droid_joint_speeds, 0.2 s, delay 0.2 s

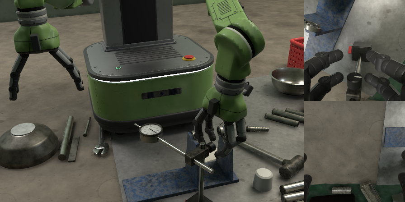R joints 20 -22 78 54 123 144 13, 446 -334 347, 0 0 -100, 0 100 0, 126, tips 18 -74 147, 18 74 147, -18 74 147, -18 -74 147. L joints -15 49 0 29 156 100 8, 597 25 209, -11 -10 -99, 90 42 -14, 31, tips 19 23 147, 18 -23 146, -18 -24 146, -18 23 146. Torso joints 153. Camera 1178 -258 648, -87 20 -45, 25 97 -5

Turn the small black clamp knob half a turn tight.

[0.00, 0.00, 0.00, 0.00, 0.00, 0.00, 0.00, 0.00, 0.000, 0.000, 0.000, 0.000, 0.000, 0.000, 0.000, 0.000, 0.000, 0.000, 0.000, 0.000, 0.00, 0.00, 0.00, 0.00, 0.00, 0.00, 0.00, 0.86, 0.000, -0.050, 0.000, 0.000, 0.045, 0.000, 0.000, 0.049, 0.002, 0.000, -0.050, 0.000, 0.000]
